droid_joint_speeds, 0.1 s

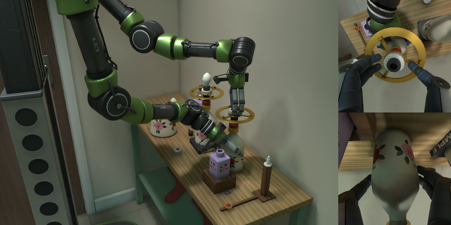R joints -23 3 69 -60 -55 -35, 587 -104 93, 66 17 -74, -25 97 0, 84, tips 0 -51 145, 12 50 146, -12 51 147. L joints -37 42 50 -34 -105 -71, 592 -101 264, -1 -7 -100, 22 97 -7, 55, tips 0 37 145, 12 -36 147, -12 -35 146. Torso joints 772. Base. Camera 100 -1099 792, 21 87 -44, 97 -25 -3

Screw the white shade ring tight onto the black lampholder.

[0.00, 0.00, 0.00, 0.00, 0.00, 0.00, 0.45, 0.000, 0.000, 0.000, 0.000, 0.000, 0.000, 0.000, 0.000, 0.000, 0.16, 0.52, -1.01, 1.04, -0.33, 2.03, 0.56, 0.000, 0.000, 0.000, 0.000, 0.000, 0.000, 0.000, 0.000, 0.000, 0.000, 0.000, 0.000, 0.00]
